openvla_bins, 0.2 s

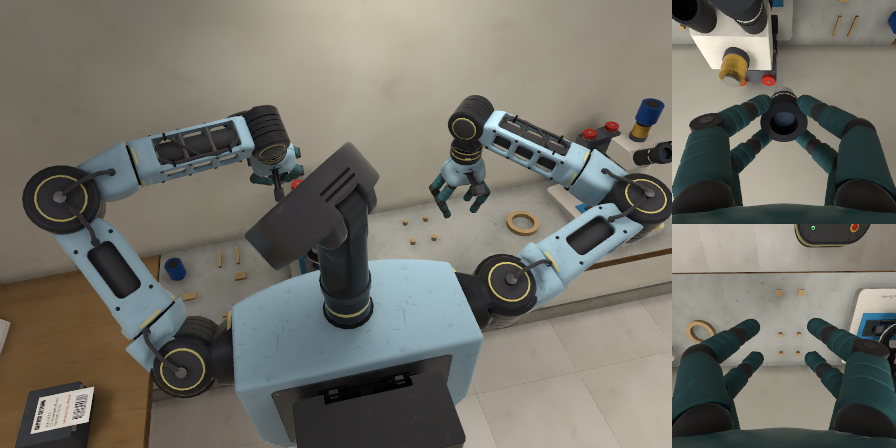R 263 -43 1047, 7 68 73, -98 18 -7, 42, tips 18 -29 131, 19 29 131, -19 29 131, -19 -29 131. L -121 -109 997, -3 18 98, -98 18 -6, 21, tips 19 19 130, 19 -18 130, -19 -18 130, -19 18 130. Base. Camera 1875, -8 -68 -73

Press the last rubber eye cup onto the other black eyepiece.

128 128 128 128 128 128 97 128 128 128 128 128 128 128 128 128 128 128 128 154 143 108 140 125 129 13 128 128 128 128 128 128 128 128 128 128 128 129 128 128 128
